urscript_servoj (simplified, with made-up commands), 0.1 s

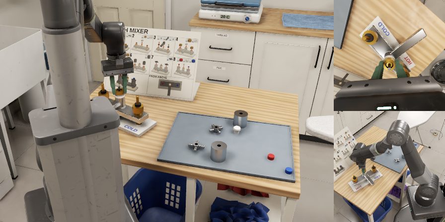R joints 25 39 85 0 56 161, 491 -268 132, 0 0 -100, 10 99 0, 32. Torso joints 481. Base. Camera -660 67 737, 78 -36 -51, -42 -91 0
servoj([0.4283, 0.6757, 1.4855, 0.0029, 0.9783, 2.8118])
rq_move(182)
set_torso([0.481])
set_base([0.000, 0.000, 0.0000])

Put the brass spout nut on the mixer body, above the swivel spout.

servoj([0.4298, 0.6743, 1.4875, 0.0031, 0.9788, 2.8712])
rq_move(200)
set_base([0.000, 0.000, -0.0001])
